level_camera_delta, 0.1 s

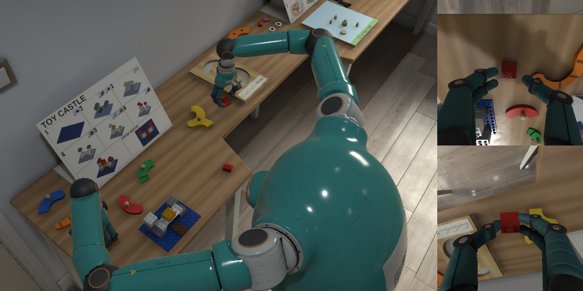R 33 1094 1129, 0 100 -1, -78 -1 -63, 26, tips 0 -22 145, 12 21 146, -12 21 146. L -344 1145 597, 0 100 0, -75 0 66, 40, tips 0 29 145, 12 -28 147, -12 -28 146. Base. Camera 1195, 0 77 64, 100 -1 0

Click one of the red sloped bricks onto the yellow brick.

R480487452500497499486t500517493i500486495m500486495 L500500500500500500501t500500500i500500500m500500500 B500500500
